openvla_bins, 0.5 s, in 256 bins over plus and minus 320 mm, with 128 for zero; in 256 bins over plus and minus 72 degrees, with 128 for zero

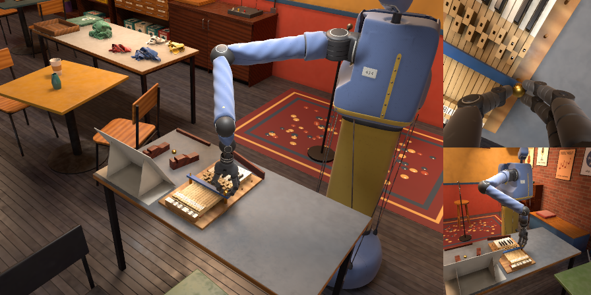R 19 208 1868, -3 84 55, 98 14 -17, 15, tips 0 -20 177, 15 19 178, -15 17 177. Base. Camera 1293, 2 -84 -55

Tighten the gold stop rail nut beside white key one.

129 128 129 126 205 178 0 128 128 128 128 128 128 128 128 128 128 128 128
